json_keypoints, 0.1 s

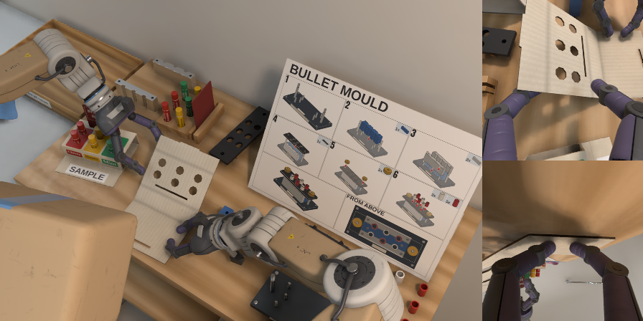R 372 136 16, -6 76 -65, -100 -8 -1, 16, tips 0 -17 146, 0 16 146. L 478 284 72, 4 -69 -73, -100 -9 3, 58, tips 0 43 146, 0 -31 147. Base. Camera -45 -341 1009, 51 37 -77, 56 -83 -3
{"right": {"points": [378.5, 45.3, 94.8, 389.7, 137.4, 16.6, 353.6, 134.5, 16.3], "thumb": [0.0, -16.5, 145.5], "index": [0.0, 16.3, 146.2]}, "left": {"points": [473.6, 366.3, 159.4, 439.5, 280.5, 73.5, 517.0, 287.3, 71.2], "thumb": [0.0, 43.4, 146.4], "index": [0.0, -31.0, 146.5]}, "base": [0.0, 0.0, 0.000]}

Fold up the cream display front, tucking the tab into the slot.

{"right": {"points": [378.2, 45.0, 80.7, 403.2, 135.8, -0.2, 339.9, 131.1, -0.1], "thumb": [0.0, -28.6, 149.5], "index": [0.0, 31.4, 151.0]}, "left": {"points": [468.1, 368.0, 177.2, 442.2, 281.1, 91.9, 508.4, 286.3, 92.3], "thumb": [0.0, 32.4, 146.4], "index": [0.0, -32.0, 146.5]}, "base": [0.0, -0.1, 0.000]}
